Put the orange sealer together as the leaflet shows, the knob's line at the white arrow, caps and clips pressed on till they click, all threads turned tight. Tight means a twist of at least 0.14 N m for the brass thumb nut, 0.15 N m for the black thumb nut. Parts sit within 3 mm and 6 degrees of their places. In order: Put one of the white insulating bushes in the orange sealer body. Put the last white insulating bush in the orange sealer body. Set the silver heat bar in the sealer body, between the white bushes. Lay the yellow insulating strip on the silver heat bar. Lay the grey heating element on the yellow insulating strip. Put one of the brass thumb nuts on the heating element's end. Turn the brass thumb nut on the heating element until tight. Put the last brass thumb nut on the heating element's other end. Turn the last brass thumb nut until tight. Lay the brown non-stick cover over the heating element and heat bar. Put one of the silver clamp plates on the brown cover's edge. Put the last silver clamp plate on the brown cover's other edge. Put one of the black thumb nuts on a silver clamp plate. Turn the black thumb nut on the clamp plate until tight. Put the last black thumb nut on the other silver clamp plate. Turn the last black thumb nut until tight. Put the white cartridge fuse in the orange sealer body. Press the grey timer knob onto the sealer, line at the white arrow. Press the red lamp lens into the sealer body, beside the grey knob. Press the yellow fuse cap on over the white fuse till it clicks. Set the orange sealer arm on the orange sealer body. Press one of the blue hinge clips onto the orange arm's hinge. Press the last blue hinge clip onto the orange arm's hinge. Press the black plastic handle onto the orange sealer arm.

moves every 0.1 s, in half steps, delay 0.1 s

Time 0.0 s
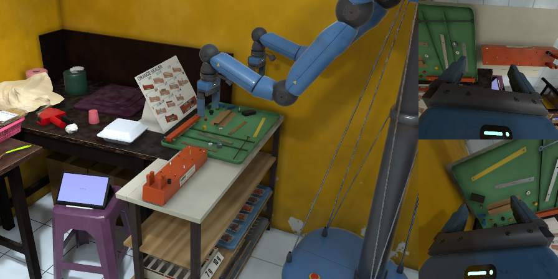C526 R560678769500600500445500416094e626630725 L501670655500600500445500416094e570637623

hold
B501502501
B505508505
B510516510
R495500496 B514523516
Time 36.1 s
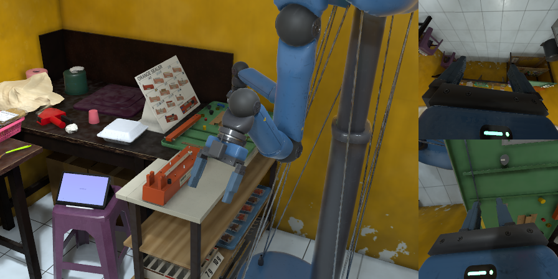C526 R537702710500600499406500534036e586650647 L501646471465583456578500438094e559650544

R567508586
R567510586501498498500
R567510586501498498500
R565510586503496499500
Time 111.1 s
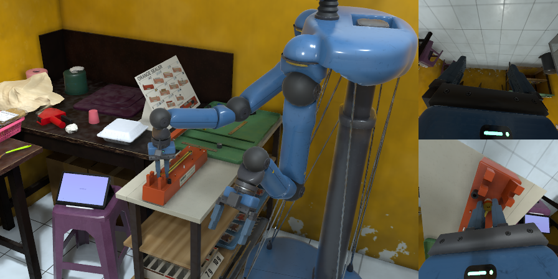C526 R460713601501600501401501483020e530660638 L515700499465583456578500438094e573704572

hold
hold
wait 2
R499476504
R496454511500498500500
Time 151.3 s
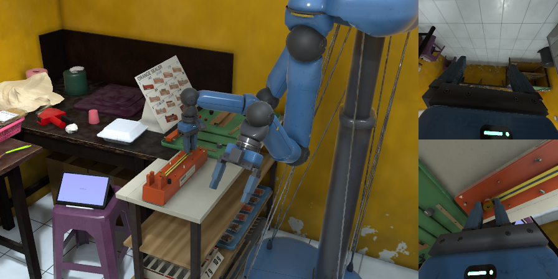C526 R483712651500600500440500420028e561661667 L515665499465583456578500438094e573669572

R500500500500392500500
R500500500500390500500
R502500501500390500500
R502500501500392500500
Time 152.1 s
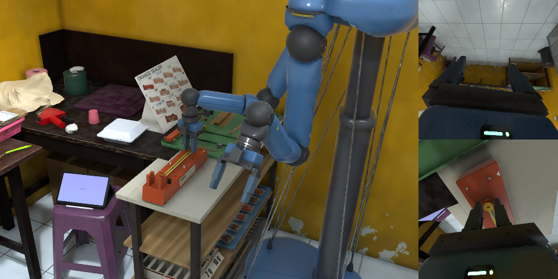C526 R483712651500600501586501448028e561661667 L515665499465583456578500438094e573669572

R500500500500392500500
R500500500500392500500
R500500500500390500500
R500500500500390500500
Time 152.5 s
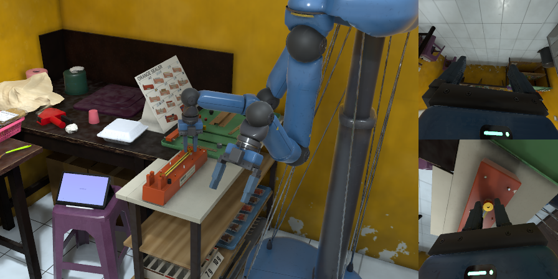C526 R483712651500600500596500529028e562661667 L515665499465583456578500438094e573669572

R500500500500396500500
R500498500500412500500
R500498500500434500472
R500500500500464500500
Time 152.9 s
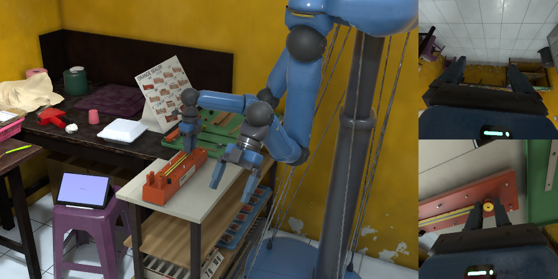C526 R483712651500600500548500588028e561661667 L515665499465583456578500438094e573669572

R500500500
hold
hold
hold
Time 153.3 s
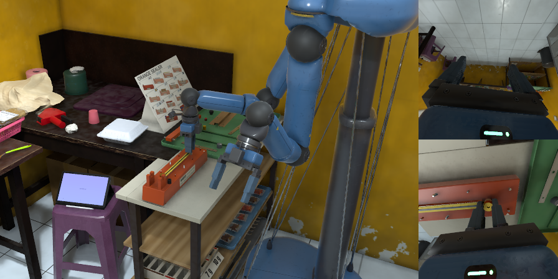C526 R483712651500600500534500594019e561661667 L515665499465583456578500438094e573669572

R500498500499504502500
R500498500499524502500
R500498500500550500500
R500498500500576500500
R500498500500596500500
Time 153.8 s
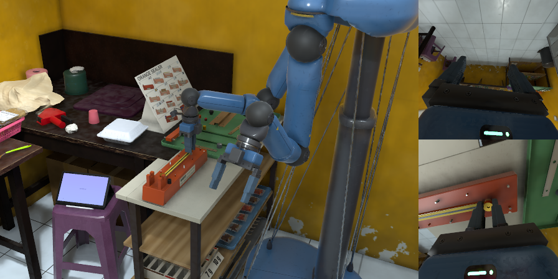C526 R483712651500600500551500586019e562661667 L515665499465583456578500438094e573669572

R500498500500604500500
R500498500500604500500
R500498500500604500500
R500498500500606500500
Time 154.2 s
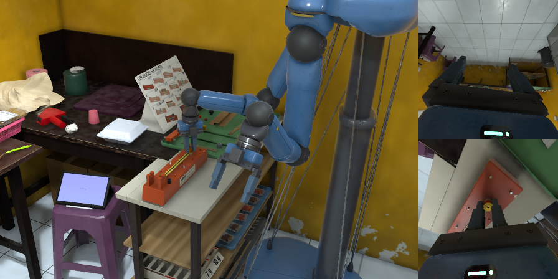C526 R483712651500600500596500527019e562661667 L515665499465583456578500438094e573669572

R500498500500604500500
R500500500500604500500
R500500500500606500500
R500500500500604500500
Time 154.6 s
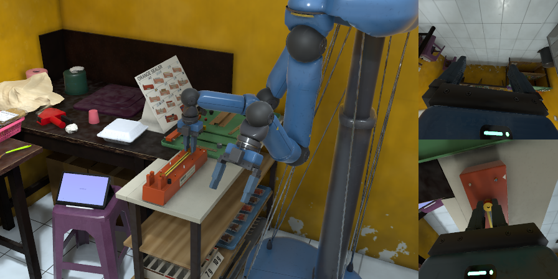C526 R483712651500600501586500449019e561661667 L515665499465583456578500438094e573669572

R500500500500604500500
R500500500500606500500
R500500500500606500500
R500500500500604500500
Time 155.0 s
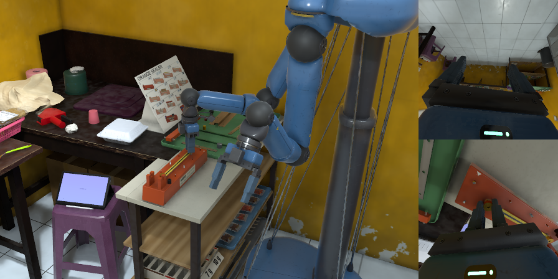C526 R483712651500600500522500403019e561661667 L515665499465583456578500438094e573669572

R500500500500604500500
R500500500500604500500
R500500500500604500500
R500500500500606500500
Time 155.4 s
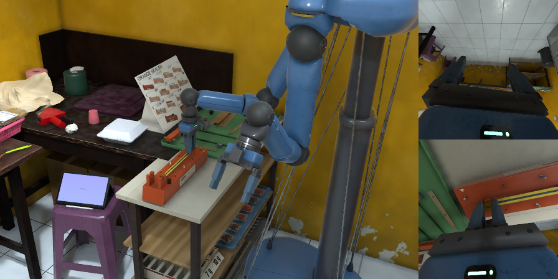C526 R483712651501600500445500416019e561661667 L515665499465583456578500438094e573669572

R500500500500606500500
R500500500500602500500
R500500500500586500500
R500500500500564500500
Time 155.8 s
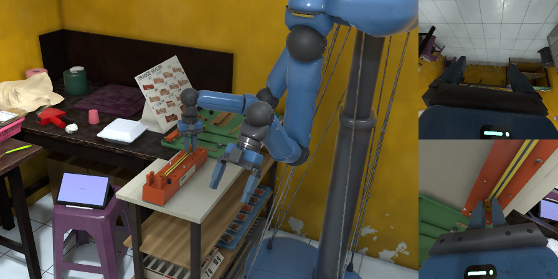C526 R483712651501600500402501480019e561661667 L515665499465583456578500438094e573669572

R500500500500536500500
hold
hold
R500500500500504500510
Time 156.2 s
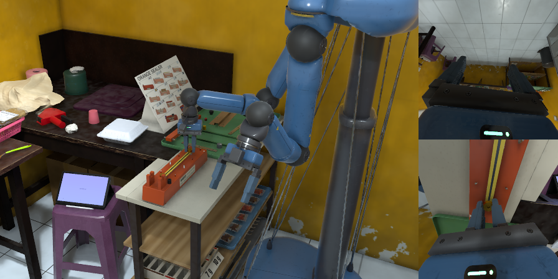C526 R483712651501600499400501509020e561661667 L515665499465583456578500438094e573669572

R500500500500504500508
hold
hold
hold
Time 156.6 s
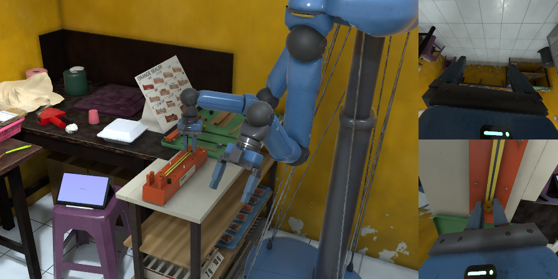C526 R483713651501600499401501510030e561661667 L515665499465583456578500438094e573669572

hold
hold
hold
R501476503
R505456512
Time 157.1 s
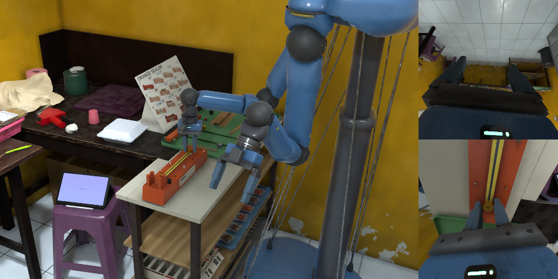C526 R483713651501600499401501511028e561661667 L515665499465583456578500438094e573669572

R513454544500502500500
R524462577500506500500
R529474593500506500500
R533486601500506500508
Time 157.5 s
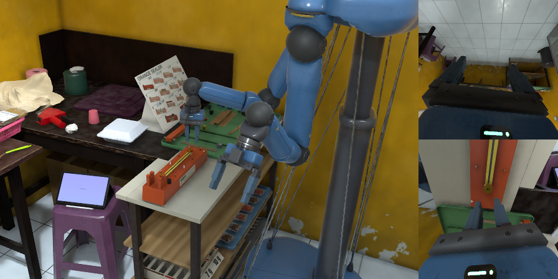C526 R486703660500600499401500513028e563662671 L515665499465583456578500438094e573669572

R532496603501508498500
R530500602503508499500
R530504602502506501500
R532506603500506500500
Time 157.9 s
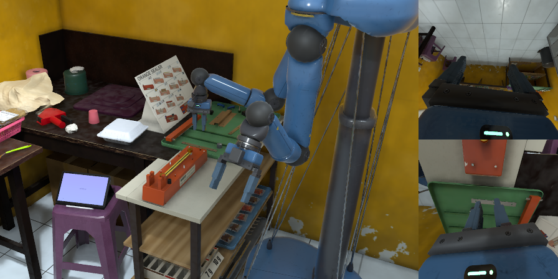C526 R493701683500600499402500518033e570665677 L515665499465583456578500438094e573669572

R532508603501508498500
R530508602503508499500
R530512602502506501500
R531512600502506501500
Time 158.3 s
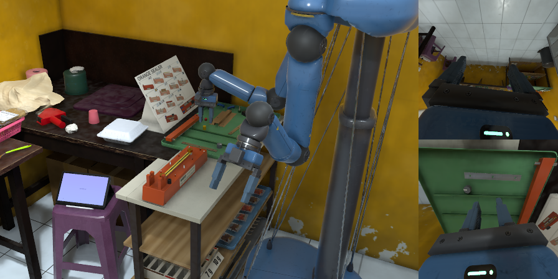C526 R500703706500600499403500524036e574665683 L515665499465583456578500438094e573669572

R533512601503508499500
R533514601501508498500
R530516602500506500500
R528516601502506501500
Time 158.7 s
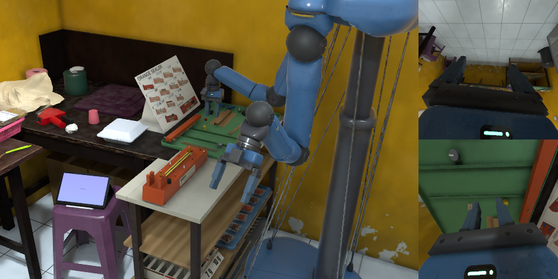C526 R507706728500600499404501529036e574665689 L515665499465583456578500438094e573669572

R531516600502508501500
R530516602502508501500
R529520600503506499500
R528520597501506498500
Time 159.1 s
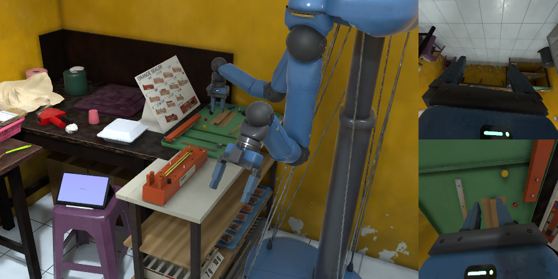C526 R514710751500600499406500534036e573662698 L515665499465583456578500438094e573669572

R525518586500506500500
R521516572502506501500
R515516551
R509512532502502501500
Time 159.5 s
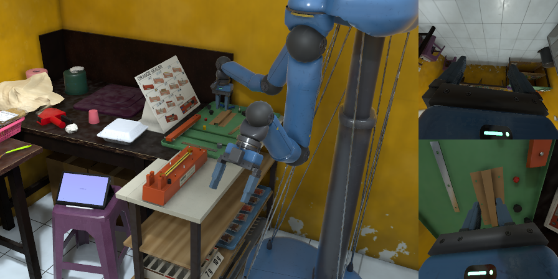C526 R520714770500600499408501538036e571658709 L515665499465583456578500438094e573669572

R504510514
R501508504
R500508500
R500508500
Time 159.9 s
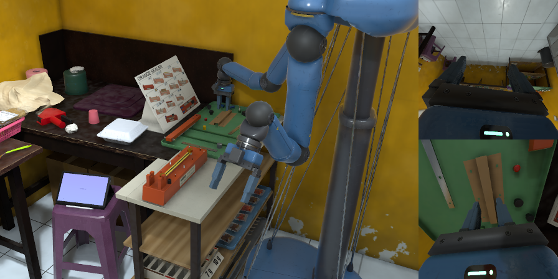C526 R521717774500600499408500539036e570657712 L515665499465583456578500438094e573669572

R500506500
R501504498
hold
hold
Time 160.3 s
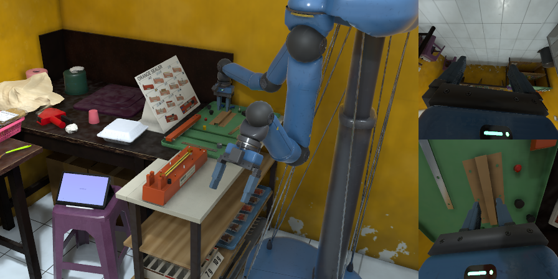C526 R521719774500600499408500539036e570657711 L515665499465583456578500438094e573669572

hold
R500500500
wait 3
R499518504
R499538508
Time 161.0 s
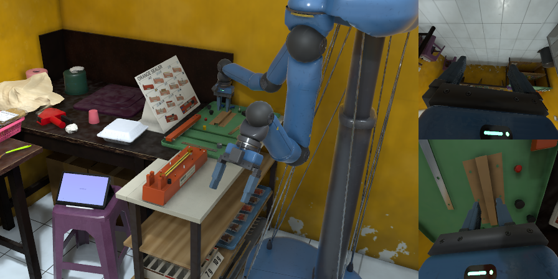C526 R521719774500600500408500539036e570657711 L515665499465583456578500438094e573669572

R502540507
R501532504
R499524502
R500520500
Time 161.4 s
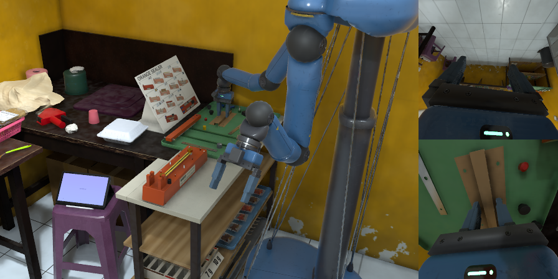C526 R521727776500600499408501539036e569656713 L515665499465583456578500438094e573669572

R501512498
hold
hold
R500498500500500500464
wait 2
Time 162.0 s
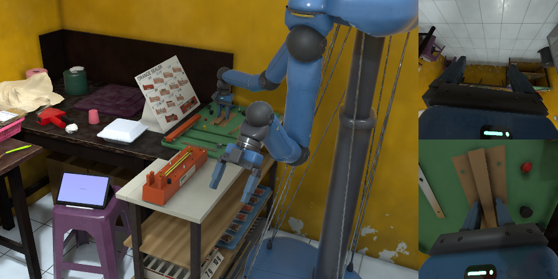C526 R521729775500600499408500539036e569655714 L515665499465583456578500438094e573669572

R500500500
hold
hold
hold
